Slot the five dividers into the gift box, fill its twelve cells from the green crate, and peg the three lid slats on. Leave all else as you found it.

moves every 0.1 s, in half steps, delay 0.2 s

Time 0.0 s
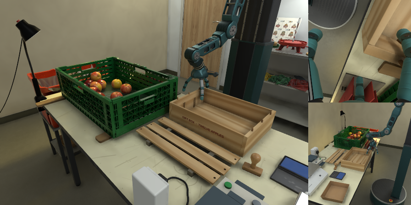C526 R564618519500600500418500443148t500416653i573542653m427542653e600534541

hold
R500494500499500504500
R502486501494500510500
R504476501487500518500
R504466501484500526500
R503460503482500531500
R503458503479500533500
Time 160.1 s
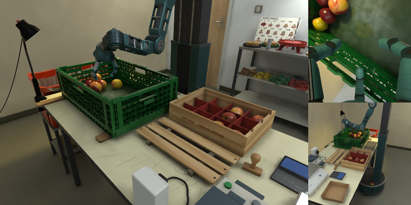C526 R431580495472591530553541425080t500452652i542525652m458524652e499548513

R448542596499524508500
R458558576500516506500
R470560551500510504500
R480548529
R489530511
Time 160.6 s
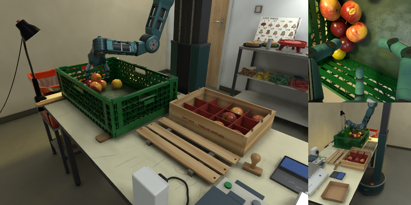C526 R416591522475590536530542414080t500452652i542525652m458524652e493548520

hold
R500502500
hold
hold
R495516507
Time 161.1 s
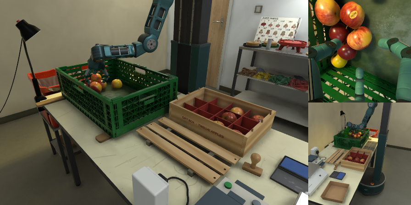C526 R413598527475590536528543414080t500452652i542525652m458524652e491547521

R491536514
R485554522
R484564526
R486558525
R489542517
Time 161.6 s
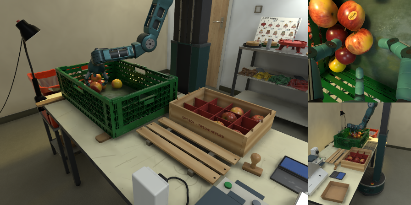C526 R411605530475590536528543414080t500452652i542525652m458524652e489547521

R495522509
hold
hold
Rt500503500i498499500m502499500
Rt500505500i496498500m504498500
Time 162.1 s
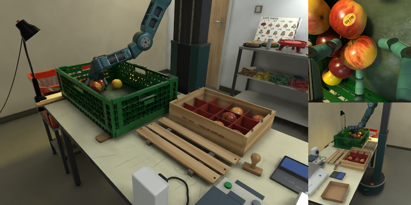C526 R409615534475590536528543414080t500452652i542525652m458524652e484545521

Ri496498500m504498500
Rt500505500i496498500m504498500
Rt500505500i496498500m504498500
Rt500505500i496498500m504498500
Rt500505500i496498500m504498500
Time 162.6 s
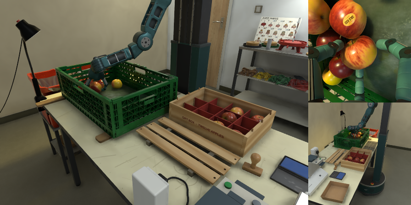C526 R409615534475590536528543414072t500457652i539523652m461522652e484545521

Rt500501500i499499500m501499500
Rt500506498i492495498m508495498
Rt500512497i484491496m516491496
Rt500516495i480488493m520488493
Ri481489494
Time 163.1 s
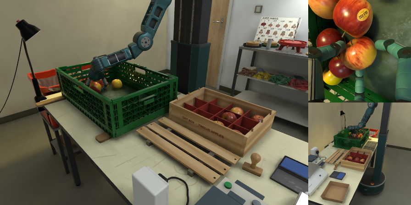C526 R409615534475590536528543414065t500461653i537521652m464521652e485545521

Rt500514496i481489494
hold
hold
hold
hold
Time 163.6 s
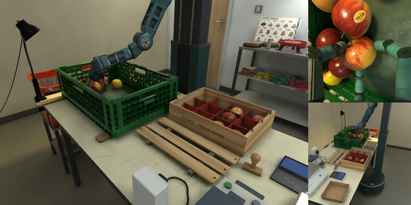C526 R409615534475590536528543414061t500463652i535520652m465520652e484545521

hold
R500496500
R501482496
R503466493
R508446486501498498500
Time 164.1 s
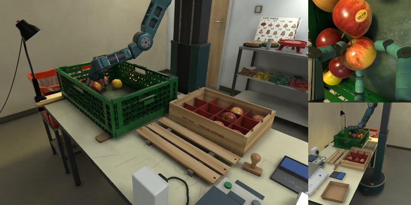C526 R409615534475590536528543414061t500463652i535520652m465520652e485545521

R516434474501492496500
R535440447502482490500
R552450421505472482500
R561456408503464480500
R568460402503458480500
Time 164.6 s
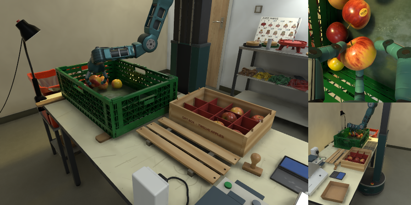C526 R413601526476591535535542416061t500463652i535520652m465520652e492548522

R573460404502456479500
R577460405500456478500
R578460408499456480500
R579458410496454481500
R582456414496452483500
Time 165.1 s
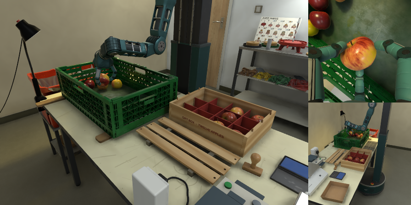C526 R432589500481594529571533438061t500463652i535520652m465520652e502550519

R585454417496450483500
R588450420496450483500
R591448425495448485500
R593448431495444485500
R598448435494442487500
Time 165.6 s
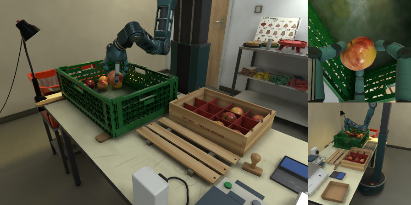C526 R455577476485597518595519477061t500463652i535520652m465520652e509550516

R601454438495442490500
R604462446495440490500
R604472452495438490500
R606486459497438490500
R605502465497438492500
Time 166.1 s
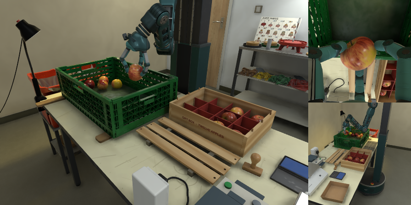C526 R483564459488599506595510530061t500463652i535520652m465520652e515550511

R608512471496438494500i481490494
R612522476498438495500i481490494
R613528479498438495500i481490494
R613534483496438494500i481490494
R614538488496438494500i481490494
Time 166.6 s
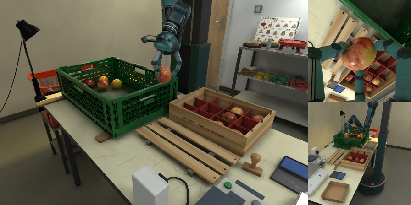C526 R512565450492600498562507578061t500463652i535520652m465520652e521551515

R612542494495438496500i481491494
R608548497495440496500i481491494
R590562500495450496500i481491494
R564570501497464497500i481491494
R534562500497480497500i481491494
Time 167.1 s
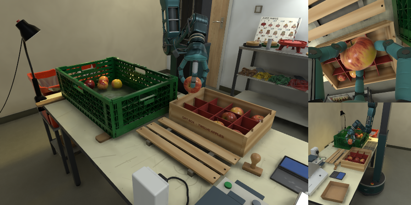C526 R540574447496600492514508599061t500463652i535520652m465520652e524552522

R513546501i481491494
R502526501i480491494
Ri480491494
R500500500500500500500i480491494
Ri480491494
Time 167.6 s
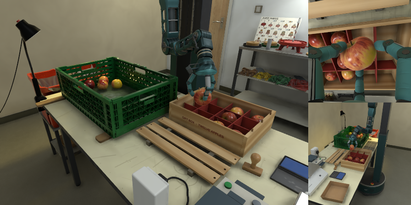C526 R552589447499599489491510599061t500463652i535520652m465520652e523553527

R500502500i480491494
R500514500i480491494
R500532500i480491494
R500554500i480491494
R500568500i480491494
R500570500i480491494
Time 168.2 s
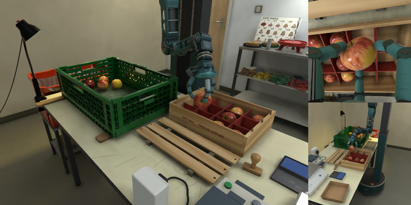C526 R552593447499599490491510599061t500463652i535520652m465520652e522553528

R500562500i480491494
R500546500i480491494
R500530500t500510497i485493496m515492496
R500514500t500503499i495498499m505497499
Rt500499500i501500500m499500500
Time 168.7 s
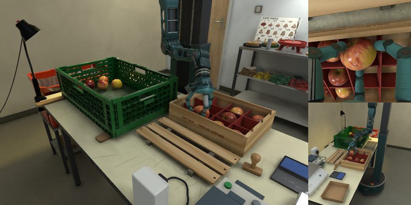C526 R552611447499599490491510599061t500463652i535520652m465520652e522553529

Rt500499500i501501500
Rt500499500i501501500m499501500
Rt500498500i502501500m498501500
Rt500496500i501501500m499501500
hold
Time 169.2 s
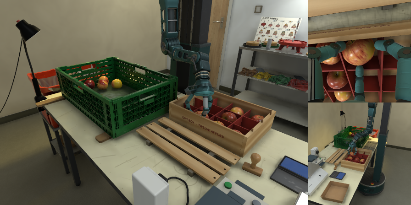C526 R552612446499599489491511599065t500461652i536521652m464521652e522553529

hold
hold
hold
hold
R500484500t500497500i503502500m497502500
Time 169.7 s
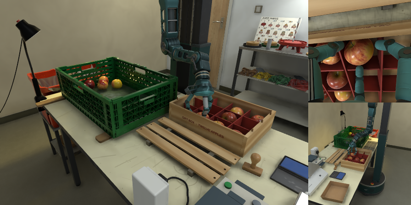C526 R552612446499599489491510599069t500457652i537521652m463521652e522553529

R498464499m496502500
R488440498500504500500m497501500
R471422493500510500500
R442420484499520502500
R414426478497528501500
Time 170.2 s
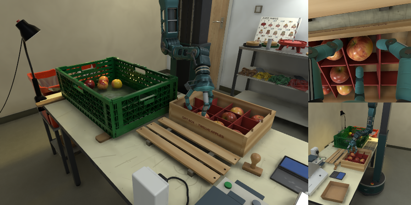C526 R551605446499599489492511599075t500455652i540523652m460523652e521553529

R399430478499532504500
R396434481499534504500
R394438487500534504500
R389440494500534504500
R386446501501536503500
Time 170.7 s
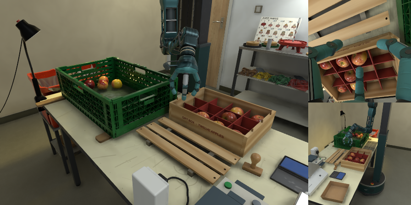C526 R528584442496599488518513598075t500454652i540523652m460523652e521553526

R385454509501538503500
R383464521501538503500
R382476530502540501500
R382490539502540501500
R384504546501540503500
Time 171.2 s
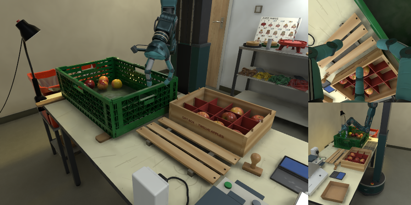C526 R497571444491599491549512586075t500454652i540523652m460523652e517552519

R387516555503540503500
R393524562503540503500
R399532568502538505500
R404538572502538505500
R410540579502538505500
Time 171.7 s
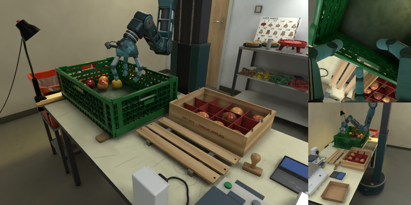C526 R466572458489599497578511562075t500454652i540523652m460523652e511552521

R414538585502538505500
R422536592502538505500
R426532598503538503500
R433524603503538503500
R440518607503538503500
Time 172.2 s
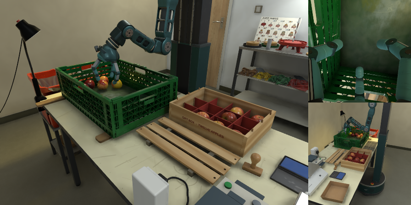C526 R441582480486599503594513531075t500454652i540523652m460523652e510552527

R446512612503540503500
R453504617503540503500
R461500620503538503500
R464498621504538501500
R471498622502540501500
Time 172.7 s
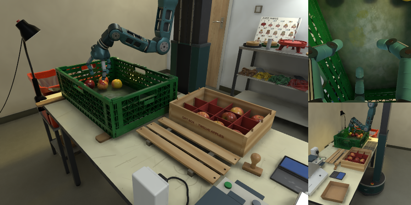C526 R427586507486599509599514498075t500454652i540523652m460523652e508552530

R476504617499538502500
R482532596502530501500
R486556565502520501500
R491556535
R495544513
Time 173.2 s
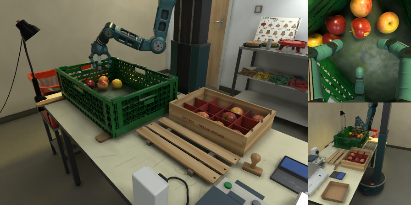C526 R419588542490599513591514462075t500454652i540523652m460523652e504552534

R497524501
R500508500
hold
hold
R499518502
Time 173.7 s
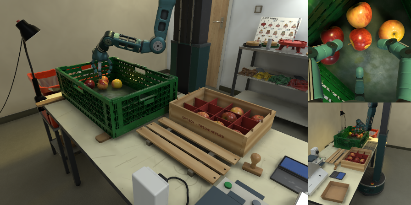C526 R417597547490599514590515458075t500454652i540523652m460523652e504552535

R500540506
R498560510
R496570511
R496562511
R497546507
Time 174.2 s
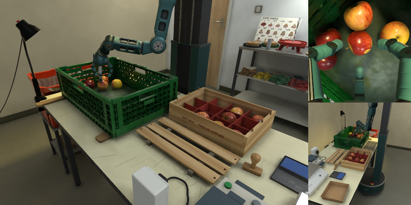C526 R417605548490599514590515458075t500454652i540523652m460523652e504552535

R497524503
hold
hold
Rt500502500i498499500m502499500
Rt500504500i496498500m504498500
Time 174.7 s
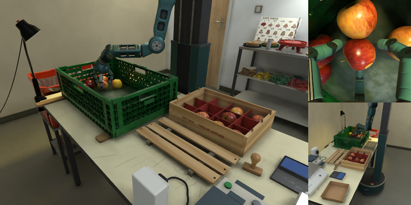C526 R416616550490598514590515458075t500454652i540523652m460523652e503552535

hold
Rt500504500i496498500m504498500
Rt500500501i496498500m504498500
Ri496498500m499500500
Rt500499500i496498500
Rt500504499m504498499
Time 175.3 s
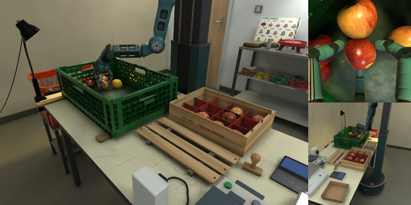C526 R416616550490598514590515459067t500458652i535520652m463521652e503552535

Rt500511497i490494497m513493497
Rt500516496i483490494m520489494
Rt500517496i481489493m520488494
Rt500516496i482489494
hold
hold
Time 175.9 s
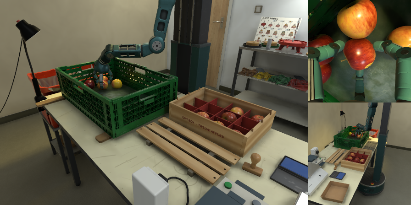C526 R416616550490598514590515459063t500459652i533519652m465520652e503552535

R501484498
R501466496
R504446491500498500500
R509436478501494498500
R514448441501486496500
R520468409502476494500
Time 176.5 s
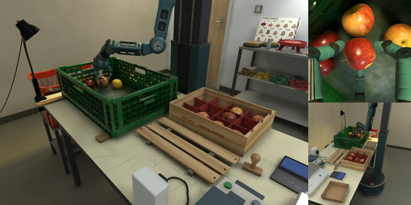C526 R417607548490598514590515460062t500459652i533519652m465520652e504552535

R527480390503470493500
R532484382502468490500
R538484379500468489500
R542482383499468491500
R547476388499468491500
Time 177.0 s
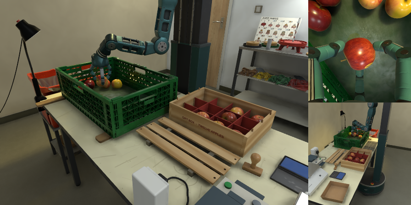C526 R423600524492599515598511481062t500459652i533519652m465520652e507552532

R553472390500468489500
R559466392500468489500
R565460398500470489500i483489494m519488494
R570452407500470489500i483488494m519488494
R574446413499470491500i483488494m519488494
